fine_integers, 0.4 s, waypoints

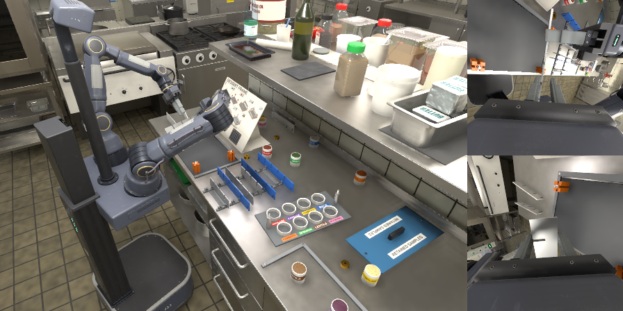R 514 -4 203, 0 71 -71, 0 -71 -71, 50. L 427 46 248, 0 -70 -71, -1 -71 70, 20. Base. Camera -381 -1156 1009, 57 58 -59, 71 -70 0
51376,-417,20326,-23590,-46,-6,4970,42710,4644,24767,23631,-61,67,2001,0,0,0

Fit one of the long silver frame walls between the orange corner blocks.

51388,-444,20346,-23585,-29,31,3967,43169,1458,20756,23617,-416,250,2001,0,2,-2
